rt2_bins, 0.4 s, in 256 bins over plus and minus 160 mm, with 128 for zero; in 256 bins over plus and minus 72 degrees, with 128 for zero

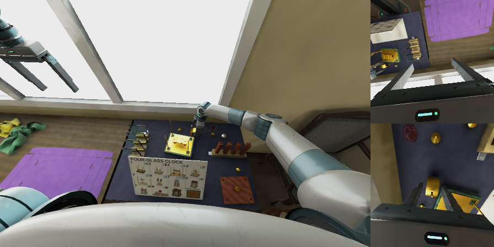R 635 -40 835, 0 14 -99, -100 2 0, 62. L 510 554 1307, 0 0 -100, 0 100 0, 128. Base. Camera 129 8 1636, 58 4 -81, 7 -100 0

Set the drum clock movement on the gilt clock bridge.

0 128 128 124 128 128 128 131 128 128 128 128 128 128 0 128 128 128
